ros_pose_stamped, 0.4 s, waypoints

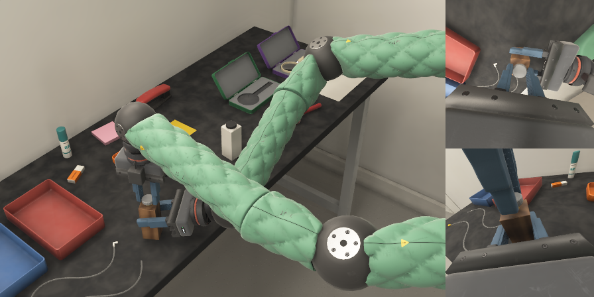R 940 -283 62, 95 -24 -21, -24 -97 0, 40. L 928 -280 122, 0 0 -100, -93 38 0, 29. Camera 823 631 986, -6 -77 -63, -99 10 -3
right_pose: {position: {x: 0.9403, y: -0.2826, z: 0.0621}, orientation: {x: 0.773, y: -0.095, z: 0.622, w: 0.076}}
right_gripper: {position: 0.0398}
left_pose: {position: {x: 0.9282, y: -0.2804, z: 0.1215}, orientation: {x: -0.558, y: 0.830, z: 0.001, w: 0.002}}
left_gripper: {position: 0.0287}

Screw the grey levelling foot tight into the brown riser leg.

right_pose: {position: {x: 0.9401, y: -0.2822, z: 0.0622}, orientation: {x: 0.772, y: -0.094, z: 0.624, w: 0.076}}
right_gripper: {position: 0.0297}
left_pose: {position: {x: 0.9286, y: -0.2805, z: 0.1216}, orientation: {x: -0.141, y: 0.990, z: 0.000, w: -0.002}}
left_gripper: {position: 0.0000}
